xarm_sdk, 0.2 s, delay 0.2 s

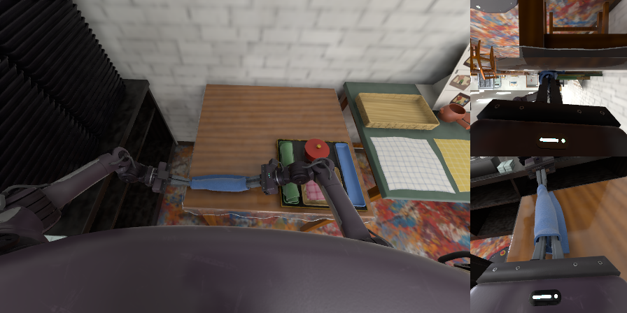R 401 -28 728, -3 87 -50, 100 -1 -8, 11. L 393 211 728, 0 -93 -37, 100 -4 8, 4. Base. Head 3 60. Camera 121 5 1432, 50 2 -87, 5 -100 0
right.set_servo_cartesian([401.5, -27.8, 728.3, -170.6, -59.7, 81.0])
right.set_gripper_position(86)
left.set_servo_cartesian([392.8, 210.9, 728.3, 167.6, 67.6, 76.5])
left.set_gripper_position(31)
base.move(0.0, 0.0, 0.0)
head.move(2.9, 60.1)

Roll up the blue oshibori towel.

right.set_servo_cartesian([401.8, -41.2, 730.9, -174.1, -59.5, 85.0])
left.set_servo_cartesian([392.8, 211.2, 727.8, 168.0, 67.5, 76.8])
left.set_gripper_position(33)
base.move(0.1, 0.0, 0.0)
